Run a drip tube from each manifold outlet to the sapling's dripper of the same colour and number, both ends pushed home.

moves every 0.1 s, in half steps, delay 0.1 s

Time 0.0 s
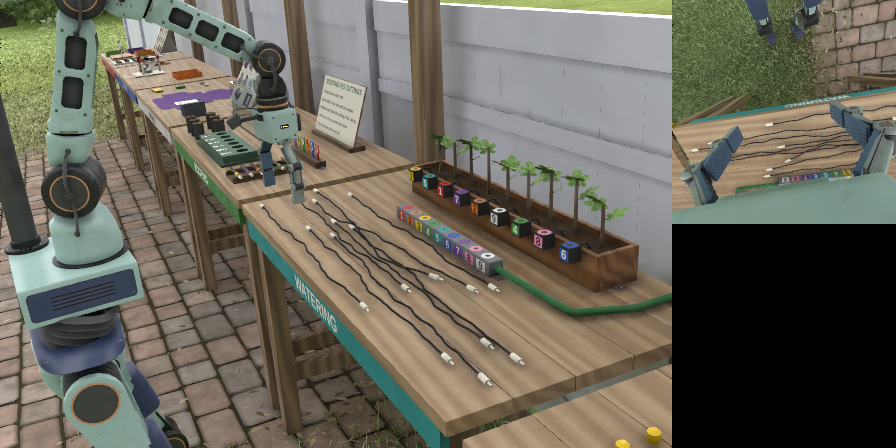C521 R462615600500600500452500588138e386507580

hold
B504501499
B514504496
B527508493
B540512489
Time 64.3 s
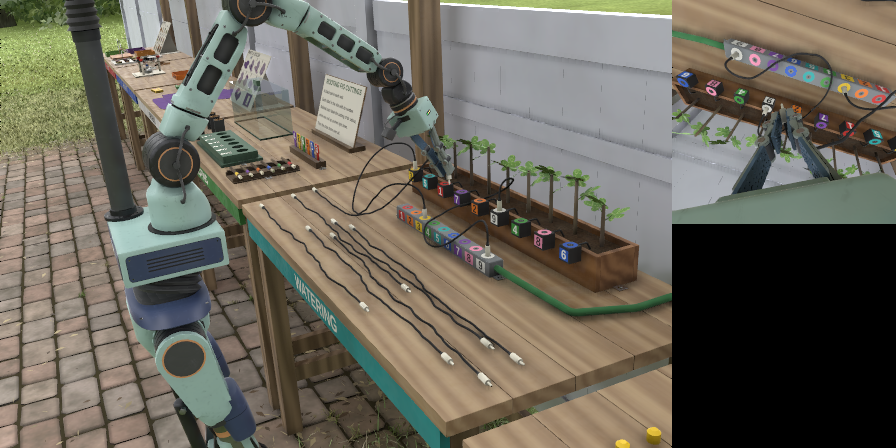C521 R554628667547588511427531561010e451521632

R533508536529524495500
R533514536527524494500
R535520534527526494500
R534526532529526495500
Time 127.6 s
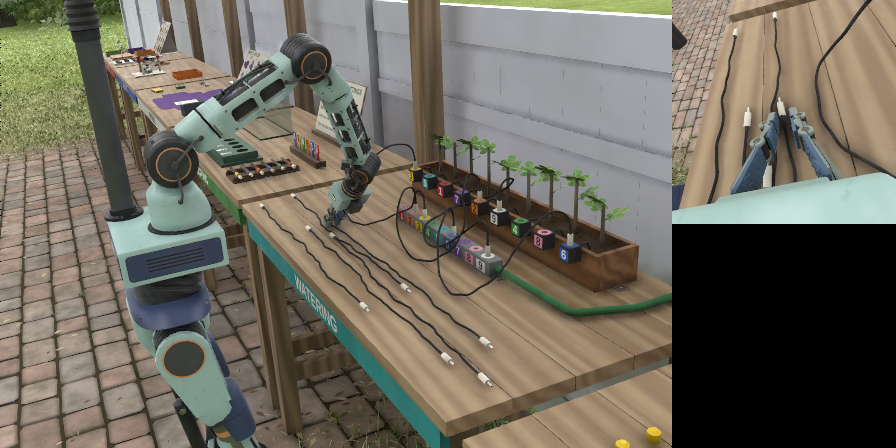C521 R480677720464571561586500551021e478553641

R487508508
R491508503500500500490
R491508503499500502490
R492508504499500502490
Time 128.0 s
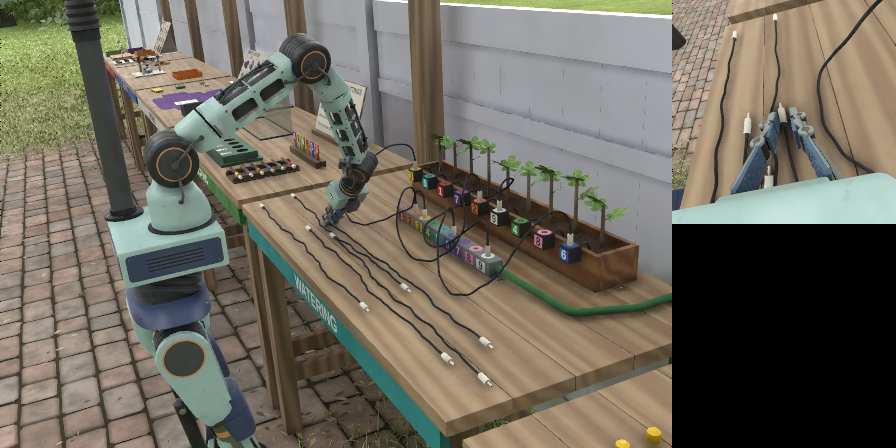C521 R479677722465571561586499551021e477553642

R495508503500500500487
hold
hold
hold
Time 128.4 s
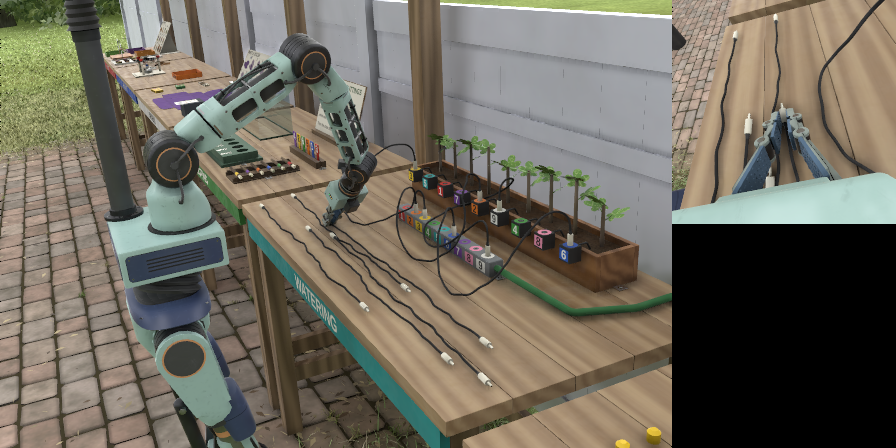C521 R478677722464571561586499551011e477553642

hold
hold
hold
R499494502501496496500
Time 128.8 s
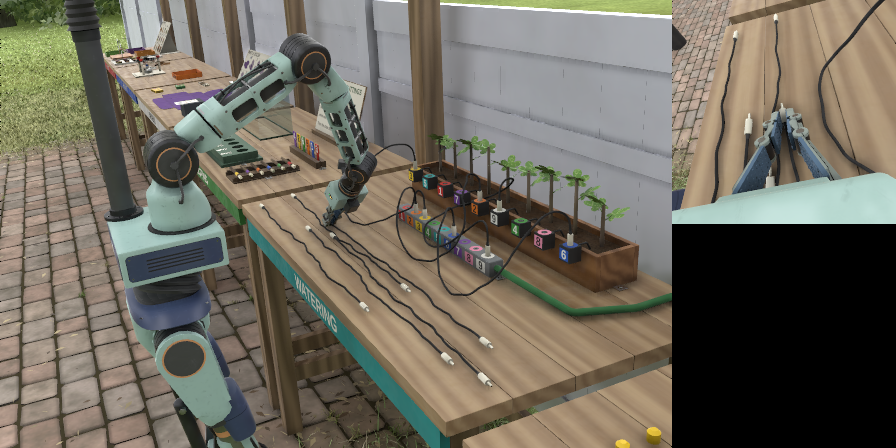C521 R478677722464571561586499551010e477553642

R502480501501490490500
R507460498504484480500
R510452495504480474500
R513448492505478472500
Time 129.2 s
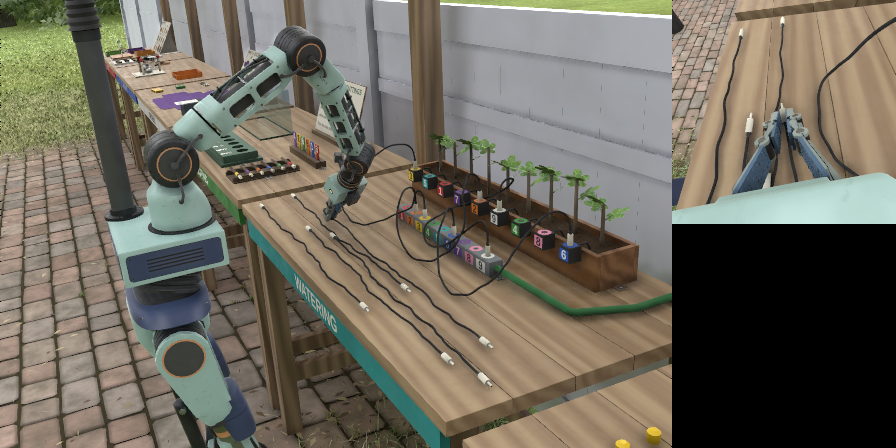C521 R479672722467573559581489558010e475548641

R513448492505478470500
R516446488503480470500
R519448487502482469500
R519450487502482469500
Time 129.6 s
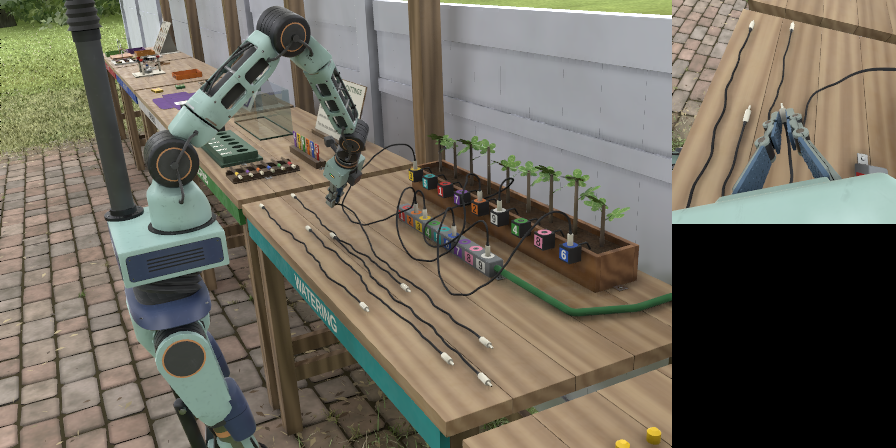C521 R482660720475578557566471569010e468537638

R521452488500484466500
R523456486498484468500
R525458487498484468500
R529462488496486467500
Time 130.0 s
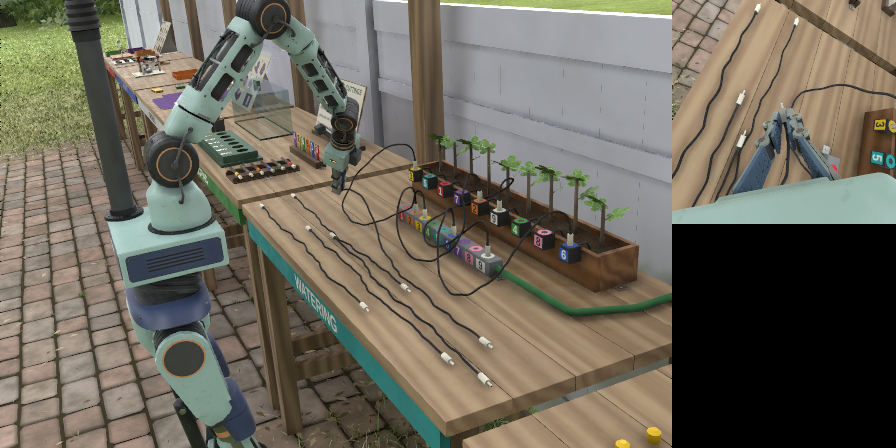C521 R487650717488583554548457576010e458527635

R528466490494486467500
R530472493491486468500
R534476492491488468500
R534480492491488468500
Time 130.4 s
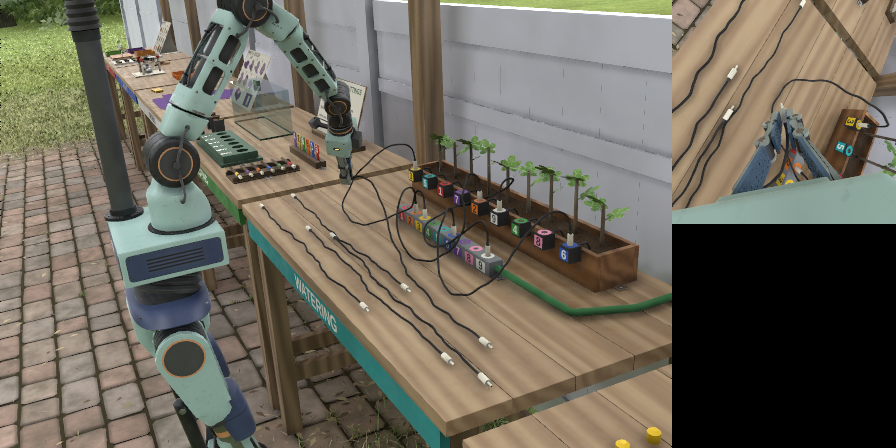C521 R493644715502586551530451582010e450520634

R533484494490488467500
R535490496488488467500
R536494499486488466500
R536498499485488468500
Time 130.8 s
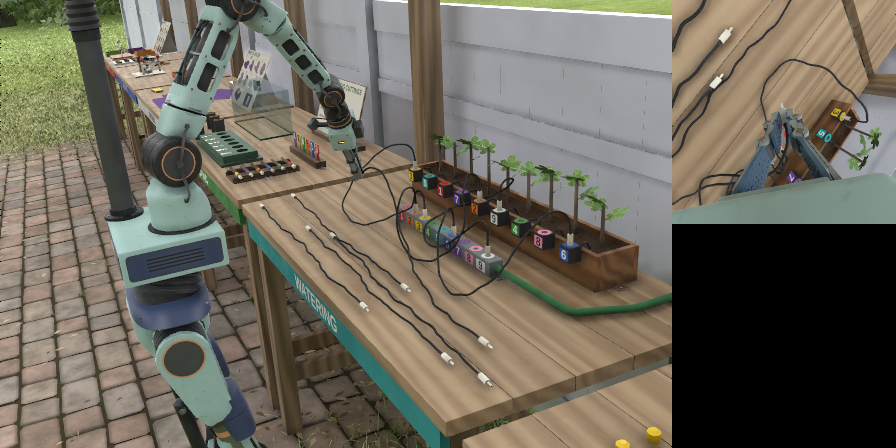C521 R500640714518587545511453587010e443517637

R535500501485488468500
R535506503484488470500
R534510505484488470500
R536514505484486470500
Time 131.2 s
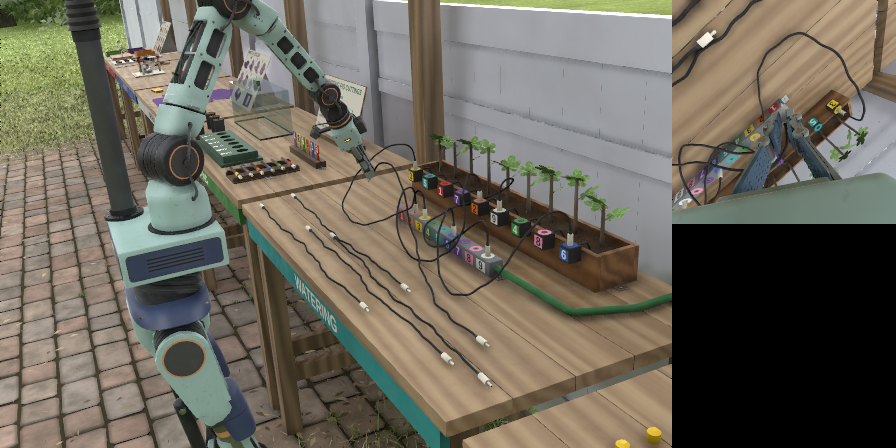C521 R509640714537585537490464593010e438518645

R536518505484486470500
R535522507483486469500
R532526510483486469500
R532530512483486469500
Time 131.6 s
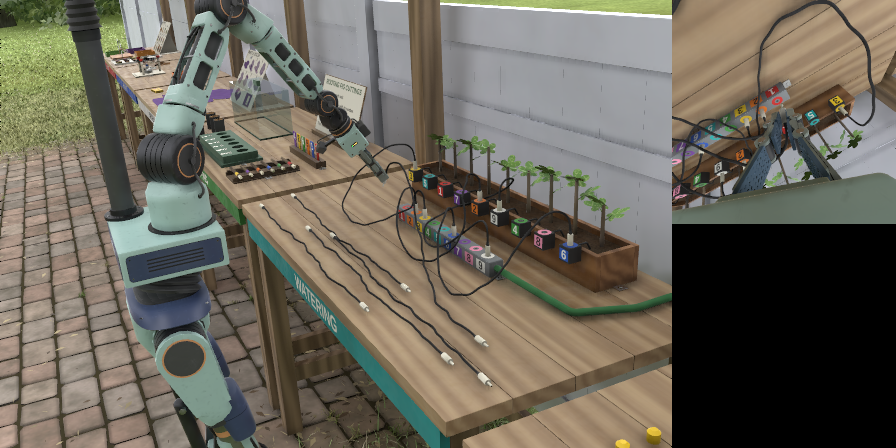C521 R516644716551580532473479594010e433523658

R534534511482486471500
R540540513485488476500
R544548514489492482500
R538544512495496490500
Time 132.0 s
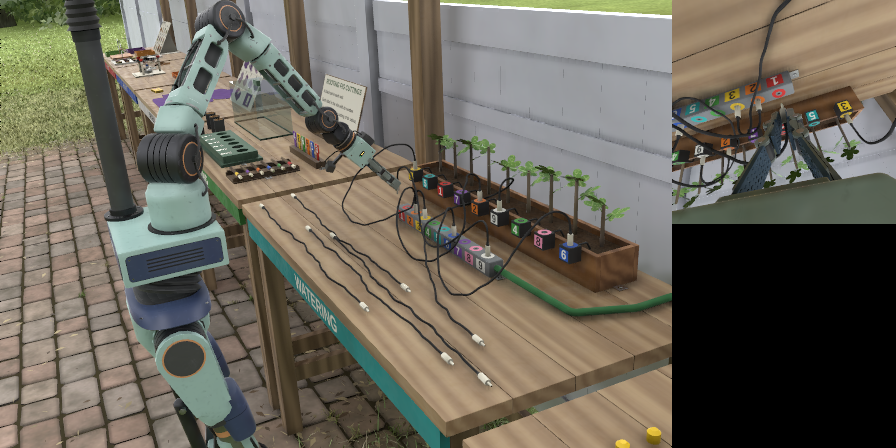C521 R525652719563572528462497592010e428533673

R526534510
R513518504
R504506499500500500500
hold
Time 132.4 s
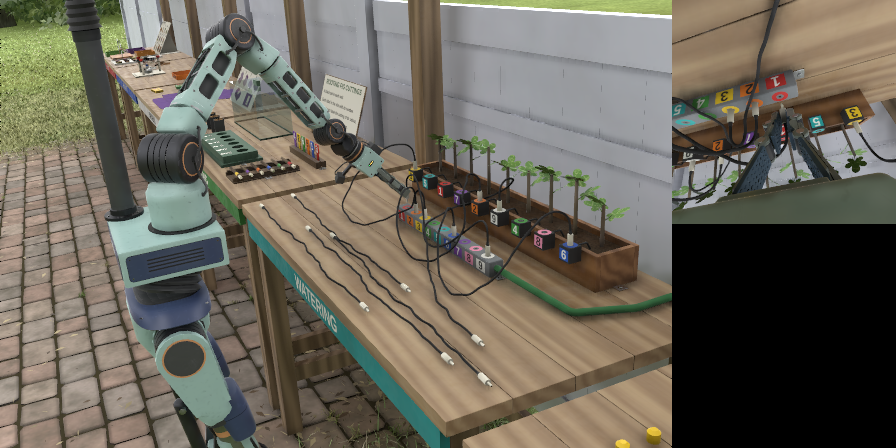C521 R530658720565571528461500592010e432542679

hold
hold
hold
hold
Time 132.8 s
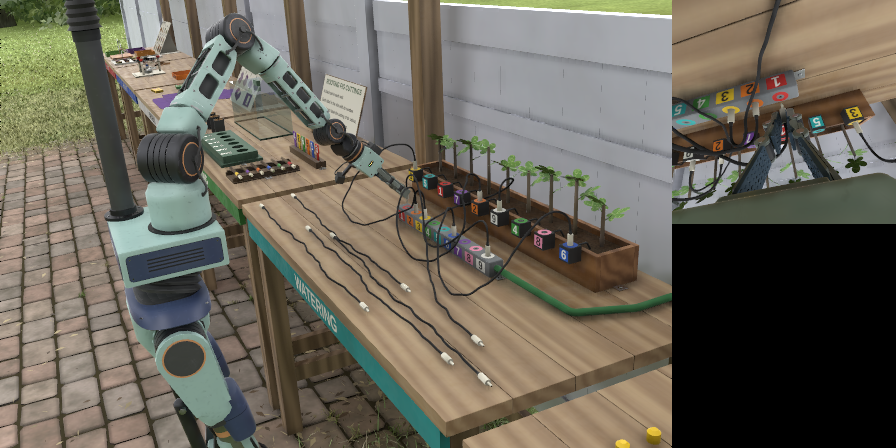C521 R529658720565571528460500592010e432542679

hold
hold
hold
hold
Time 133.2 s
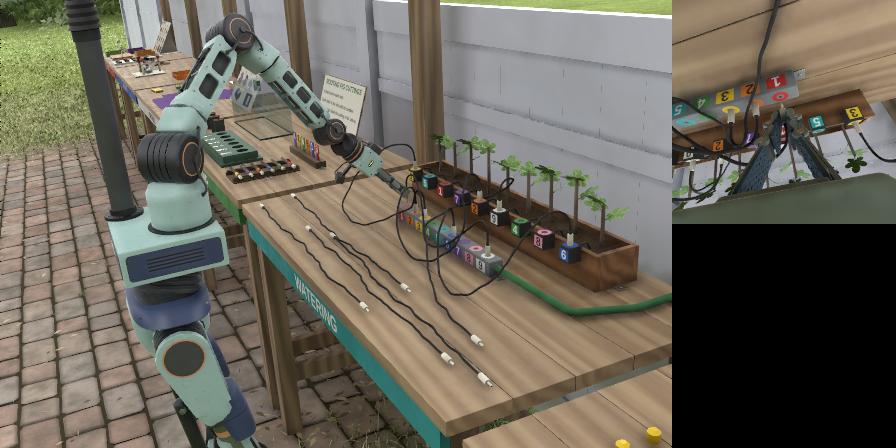C521 R529658720565571528460500592010e432542679

hold
hold
R499502502
R499510502499500497500
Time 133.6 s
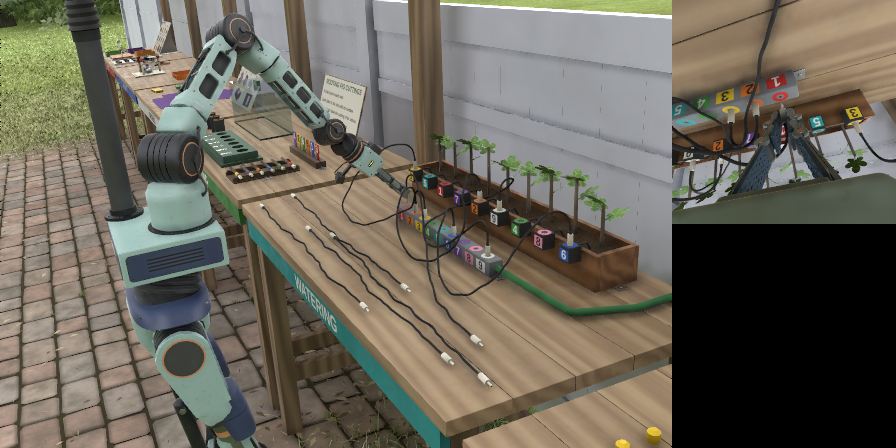C521 R529658720565571528461500592010e432542679

R499518502
R502520501
R501518498
R499518497497500501500
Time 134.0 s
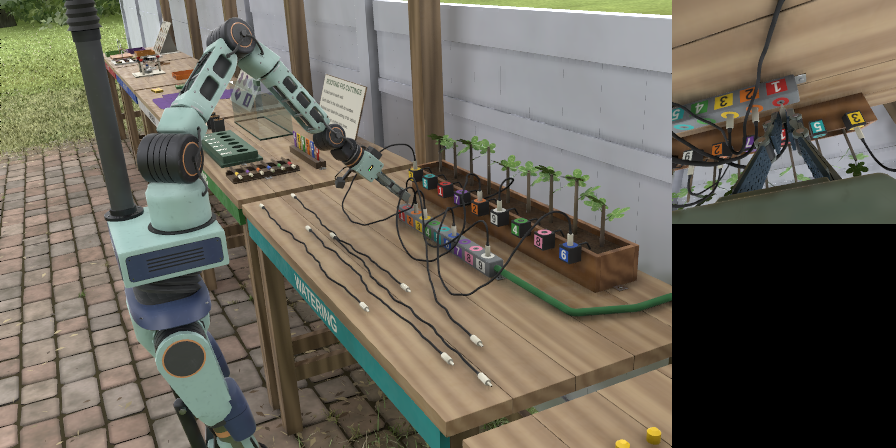C521 R529662721566570528461501592010e432544681

R497516497
R497520497497500503500
R495526496496500505500
R495528496496500507500
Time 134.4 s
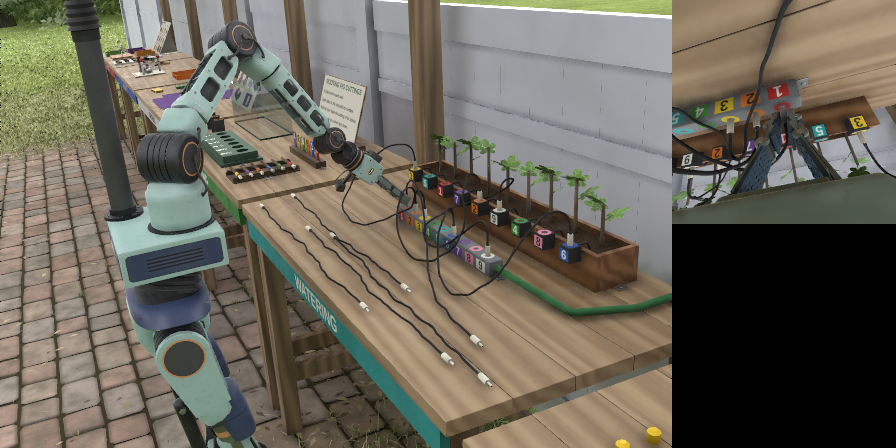C521 R529664721566570527460501592010e432546682

R493534496
R492540493493500508500
R492540493493500510500
R492546493492500512500
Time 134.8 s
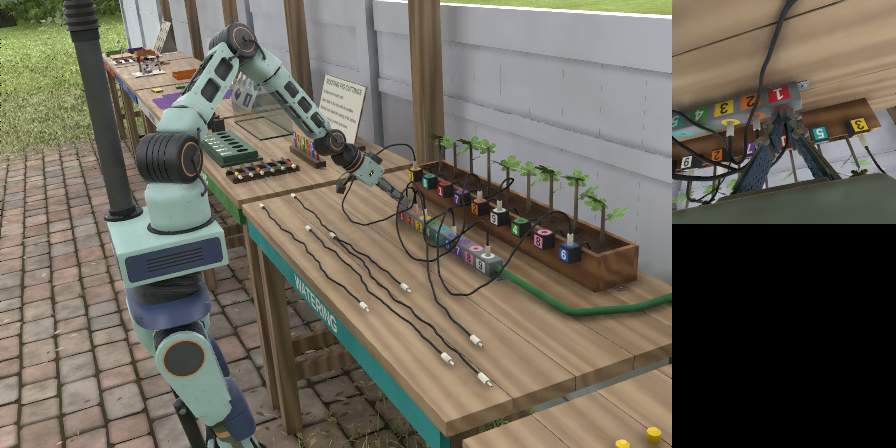C521 R529665721565571527460501592010e433547682

R490552493491500514500
R490554493
R490550493491500510500
R495528496496500505500
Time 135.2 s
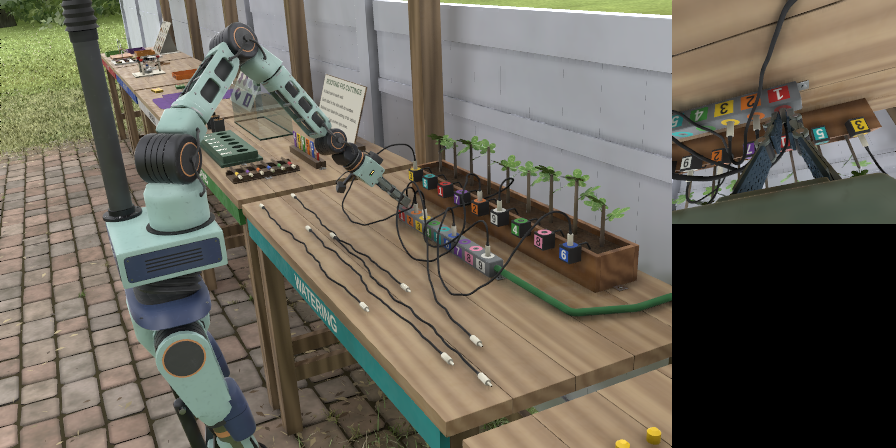C521 R530665721565571527460501592010e434547682

R500508500500500500500
R500502500
hold
R500500500500500500500
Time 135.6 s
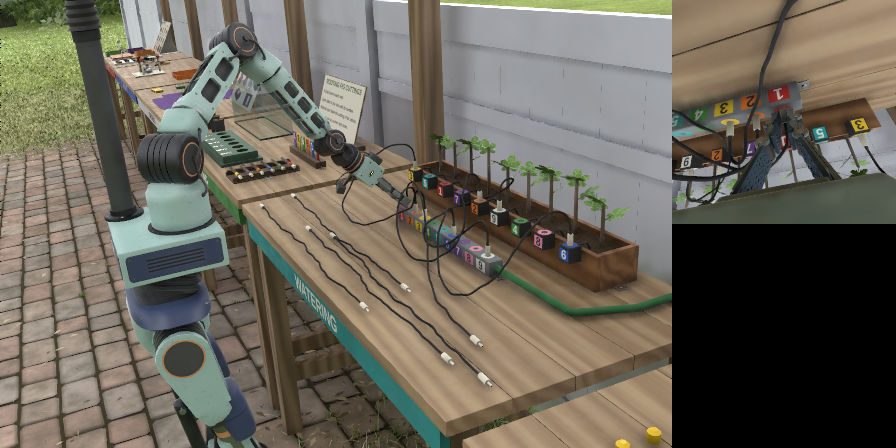C521 R530665721565570527460501592010e433547682

hold
hold
R500500500500500500514
hold
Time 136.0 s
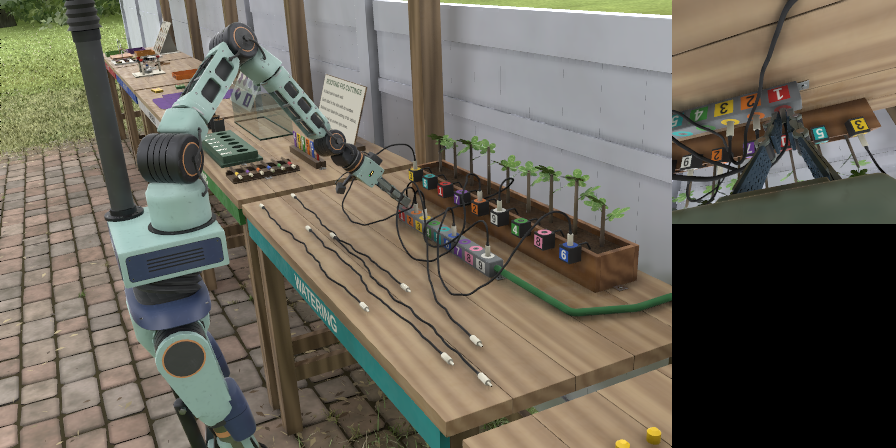C521 R529665721566570527460501592010e433547682

hold
hold
R498498499
R487486496
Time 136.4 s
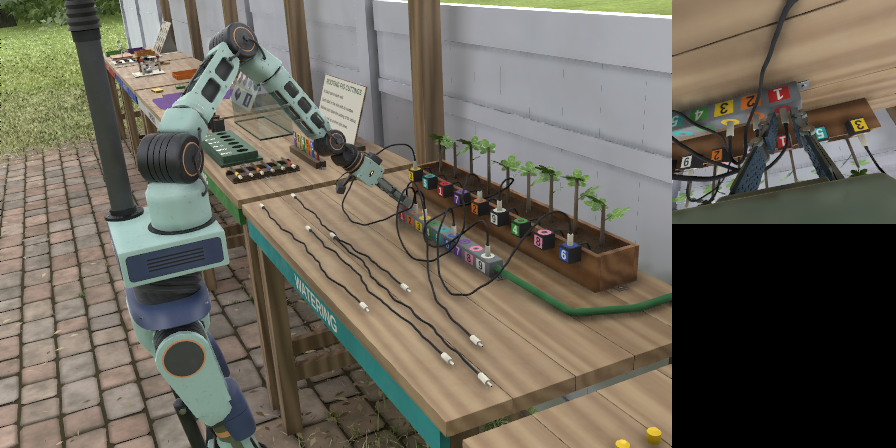C521 R529665720566570527460501592024e433547682

R473470487
R459456476497498501500
R453448468492494504500
R460450460483488507500
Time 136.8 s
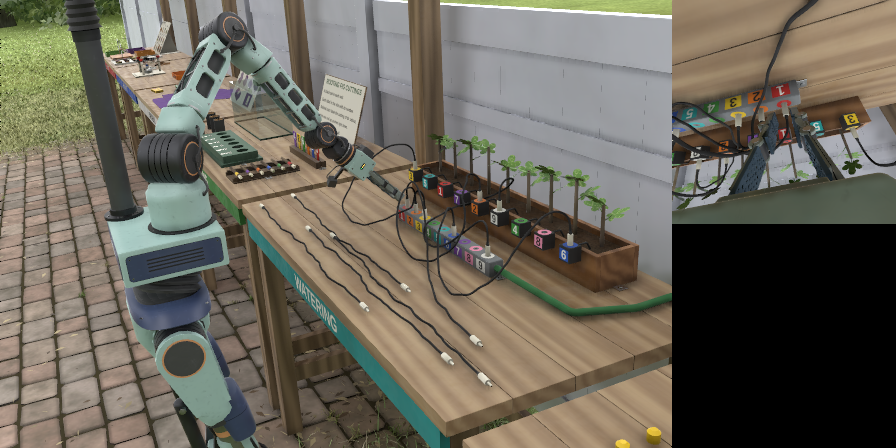C521 R523658717565571527459502591024e428541679

R469456452475482511500
R475464446473480512500
R481468441471480512500
R486470432470478514500
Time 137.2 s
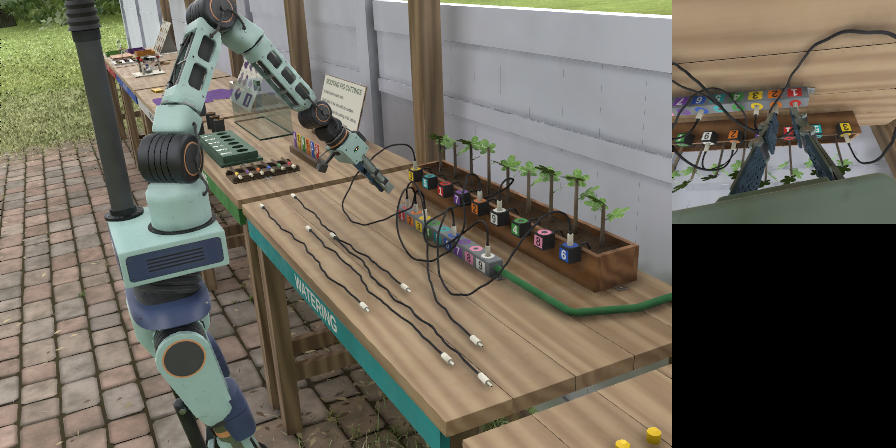C521 R516649706556580522447514584024e425527668

R492472426470478514500
R497478419471478512500
R498482413471478512500
R505486405471480512500
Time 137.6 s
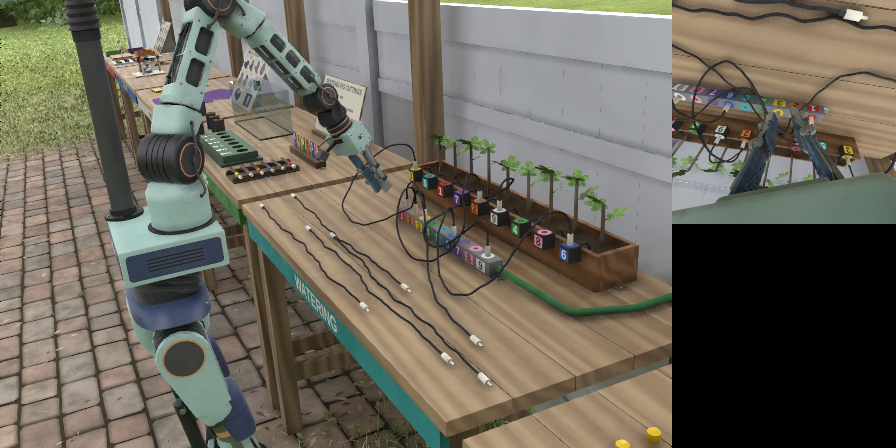C521 R514644692547587514434524571024e428519654

R510488402471480512500
R512492399471478512500
R515494395471480512500
R520498393471480512500
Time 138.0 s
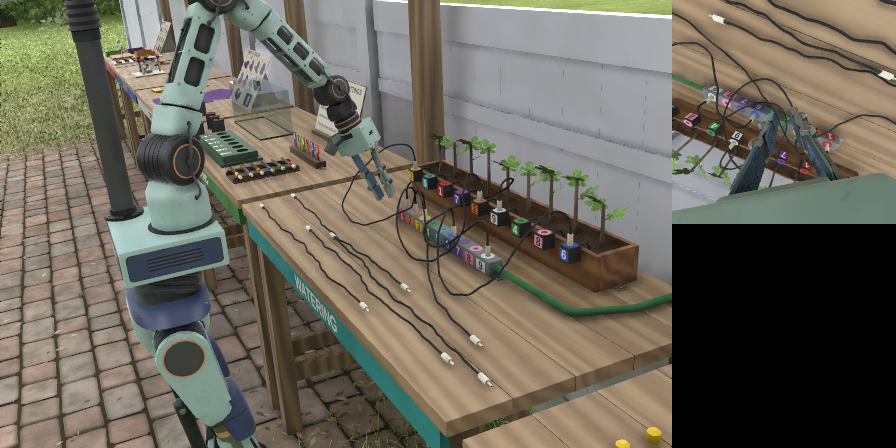C521 R516641668537593499420532551024e432515643

R523500396474480510500
R524504394474480510500
R524508392474482510500
R525510397475482511500
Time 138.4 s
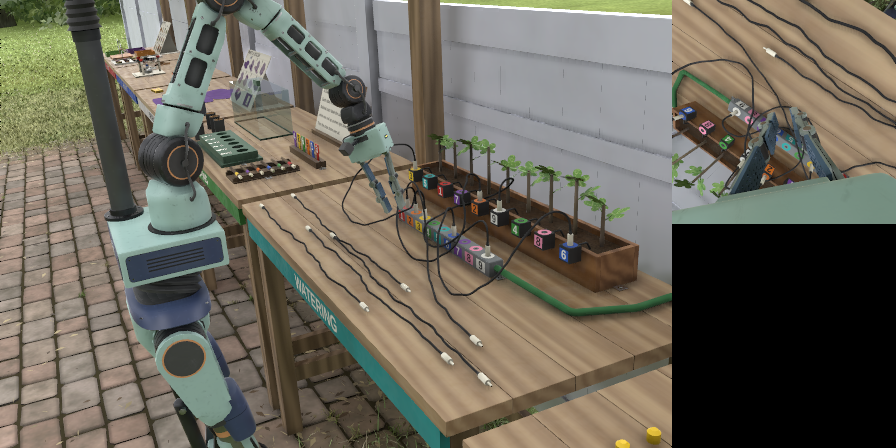C521 R521641644531594486411534531024e437515637

R527512397475482511500
R529514396474482509500
R531516398474482509500e536522505
R532518401474482509500
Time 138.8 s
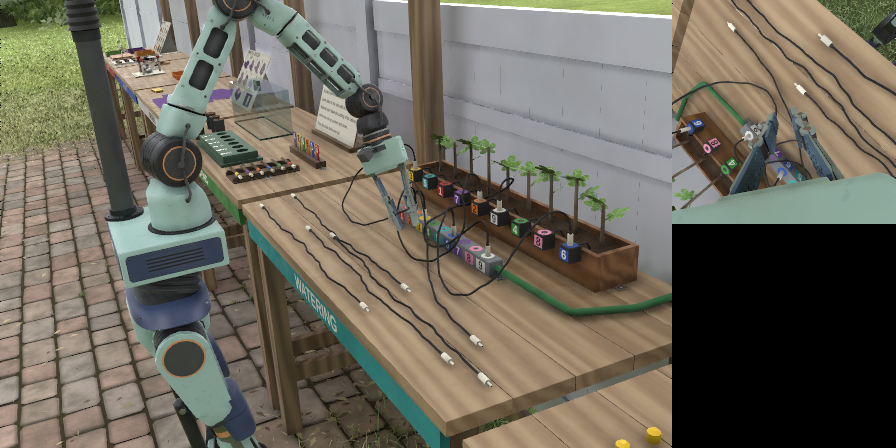C521 R527644622526592472405530512024e445518635

R531522398474482509500
R532524399474482509500
R532528401474480510500
R532532405474478510500
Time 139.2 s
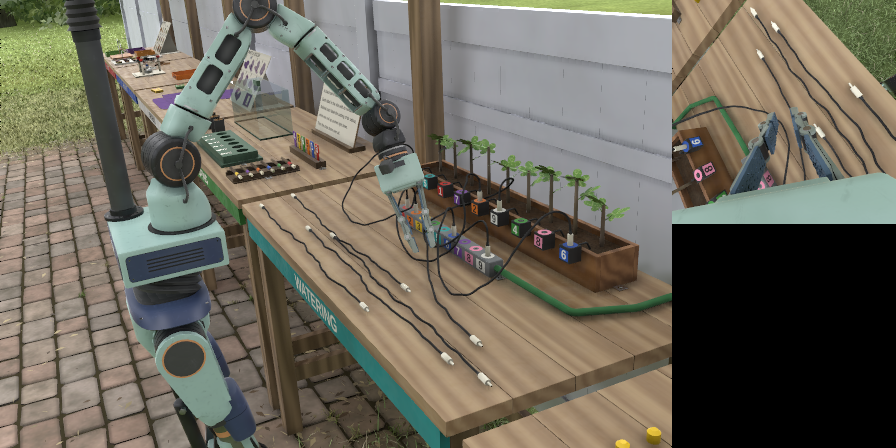C521 R533648602524588460403525496024e455524635

R532536405472478510500
R531540416472478510500
R530544421470478509500
R526546433470478509500
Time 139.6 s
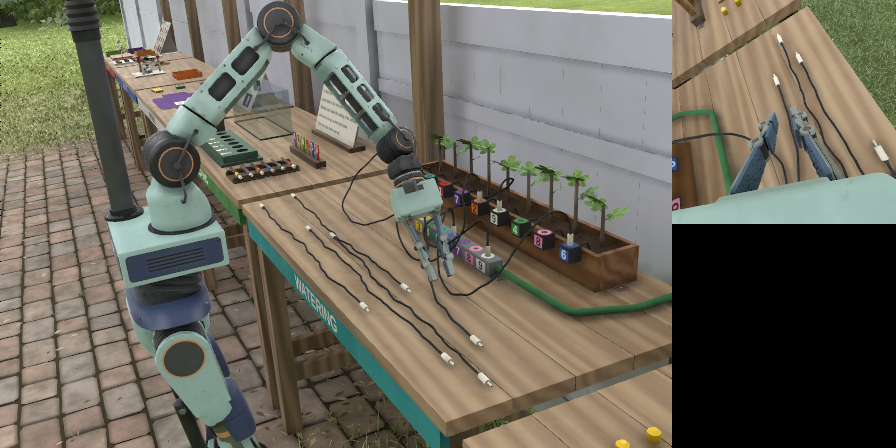C521 R541657580524580445404511474024e466535636

R522548444472480508500
R517544459481486507500
R512534476491492501500
R504520489
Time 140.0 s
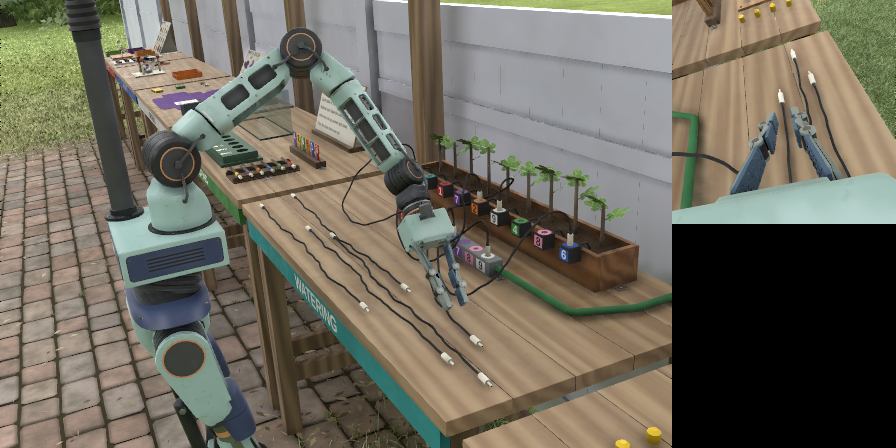C521 R545667569527571435408500461024e475550643

hold
R501500503500500500500
hold
R500500500
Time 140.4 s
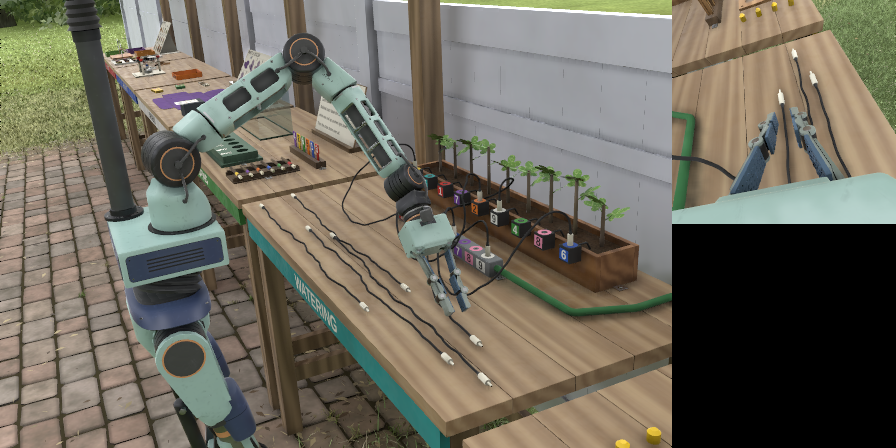C521 R546668568528571435408500460024e477553644

hold
hold
hold
R507504485500502500497
R516510469
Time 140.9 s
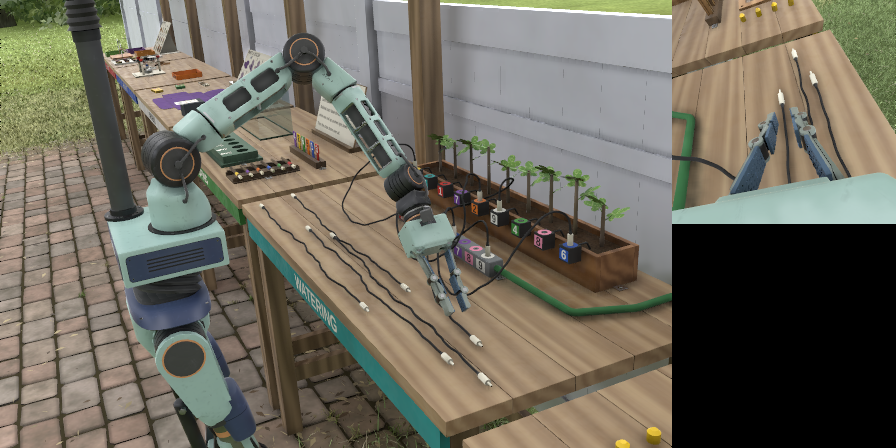C521 R546668568528571435408500460024e477553644

R523516455500504500500
R525520449500504500500
R520524456
R514526469
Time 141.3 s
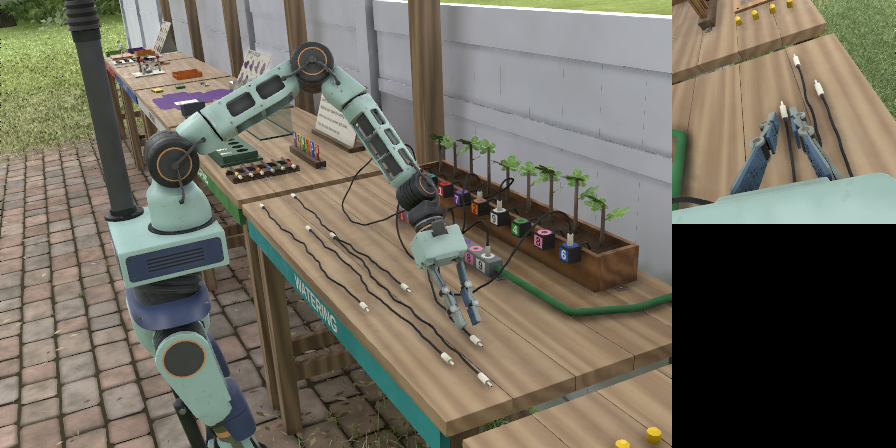C521 R551672558526571434407499463021e482557637

R507524485501500498500
R504520495
R501510498
hold
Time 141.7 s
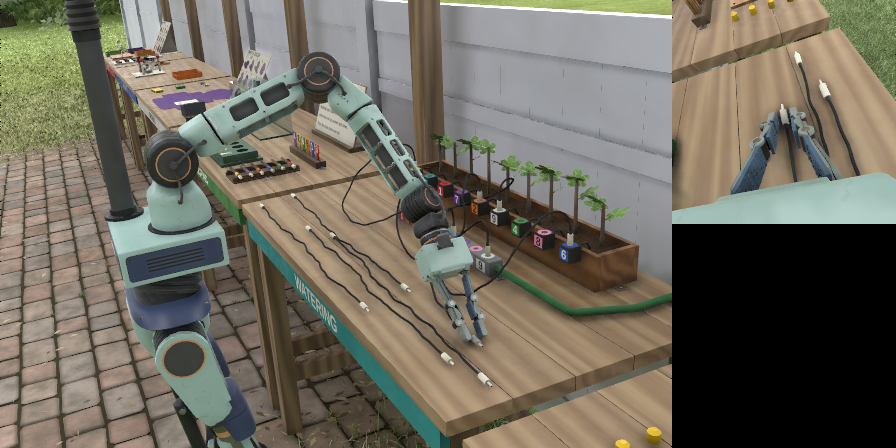C521 R552677555526571434407500463021e485562634

hold
R500502500500500500479
hold
hold
